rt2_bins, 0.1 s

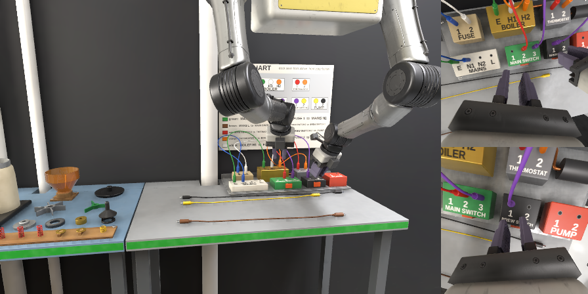R 197 -156 75, 44 16 -88, 34 -94 0, 21. L 178 8 156, 44 -17 -88, -35 -94 0, 21. Base. Camera -770 379 368, 97 -16 -19, -16 -99 0

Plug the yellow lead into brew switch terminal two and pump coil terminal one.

0 120 128 131 120 134 133 185 127 131 127 131 130 126 185 128 128 128
